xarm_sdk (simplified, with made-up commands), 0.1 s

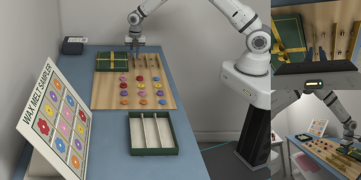R 495 -433 46, -1 1 -100, -94 33 1, 20. Base. Camera 1108 925 721, -36 -78 -51, -92 40 4
arm.set_servo_cartesian([495.4, -433.2, 45.6, 179.5, 0.2, -109.5])
arm.set_gripper_position(156)
base.move(0.0, 0.0, 0.0)

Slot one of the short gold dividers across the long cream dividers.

arm.set_servo_cartesian([495.5, -433.2, 34.3, 179.6, 0.2, -109.5])
base.move(-0.1, 0.0, 0.0)
